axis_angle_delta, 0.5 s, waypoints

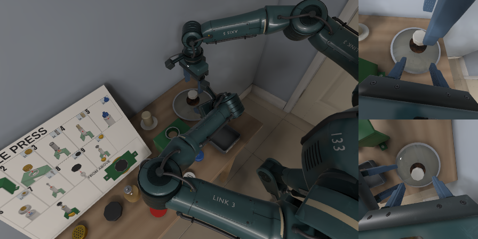R 568 0 902, 0 -1 -100, 99 -16 0, 70. L 496 21 843, 64 -21 -74, -30 -95 0, 60. Base. Camera 200 394 1446, 44 -36 -82, -71 -70 -8

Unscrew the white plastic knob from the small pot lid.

right position: 0.2 0.2 -0.9; rotation: 0.05 0.01 -1.00 4.3
left position: 0.2 0.1 -0.5
base: 0.0 0.0 0.0
